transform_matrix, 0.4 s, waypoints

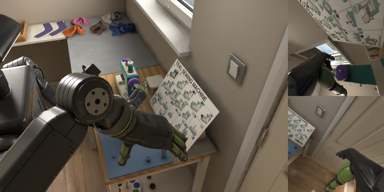R 360 -336 510, 0 0 -100, 100 0 0, 96, tips 15 -12 123, 21 106 124, 4 106 125, -13 107 122, -28 104 102. L 496 309 167, 2 100 -3, -88 0 -47, 72, tips 15 12 123, 16 -105 124, 6 -44 76, -10 -40 66, -22 -40 59. Base. Camera 261 -632 930, 22 73 -64, 96 -30 -1
right matrix: 0.002 1.000 -0.001 0.360 1.000 -0.002 0.002 -0.336 0.002 -0.001 -1.000 0.510; gripper: 0.096; thumb: 0.015 -0.012 0.123; index: 0.021 0.106 0.124; middle: 0.004 0.106 0.125; ring: -0.013 0.107 0.122; little: -0.028 0.104 0.102
left matrix: 0.473 -0.881 0.019 0.496 -0.036 0.002 0.999 0.309 -0.880 -0.473 -0.031 0.167; gripper: 0.072; thumb: 0.015 0.012 0.123; index: 0.016 -0.105 0.124; middle: 0.006 -0.044 0.076; ring: -0.010 -0.040 0.066; little: -0.022 -0.040 0.059
base: 0.000 0.000 0.000

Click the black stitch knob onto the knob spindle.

right matrix: 0.001 1.000 0.000 0.360 1.000 -0.001 0.001 -0.336 0.001 0.000 -1.000 0.510
left matrix: 0.427 -0.901 0.075 0.495 -0.088 0.041 0.995 0.300 -0.900 -0.431 -0.062 0.159; gripper: 0.045; thumb: 0.015 -0.006 0.125; index: 0.015 -0.087 0.126; middle: 0.006 -0.043 0.074; little: -0.021 -0.039 0.059
